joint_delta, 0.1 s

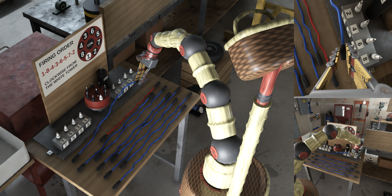R joints 49 38 19 67 28 57 57, 589 -483 86, 32 23 -92, 82 -56 14, 16. Torso joints 171. Base. Camera 52 937 1440, 23 -67 -70, -95 -32 0

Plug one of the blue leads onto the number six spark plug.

R552512518496716544422484 B500500500
